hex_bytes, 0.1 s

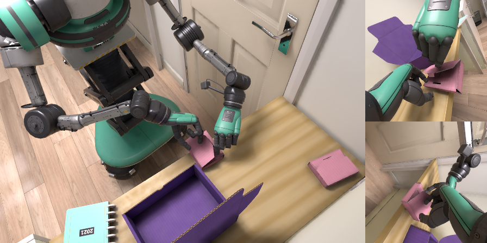R -27 733 402, 32 76 -57, 84 5 54, 15, tips 15 25 124, 15 68 125, 6 43 74, -10 41 66, -21 39 60. L 58 763 401, -7 94 -34, 34 34 88, 16, tips 15 -25 124, 15 -70 126, 6 -43 75, -9 -40 66, -22 -39 59. Base. Camera 792, -7 83 55, 100 9 0

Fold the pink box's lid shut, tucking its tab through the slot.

81181082E800800800D658008008008008008008008008008008008008008008008037F07F7800800800E0B800800800800800800800800800800800800800800800800800800
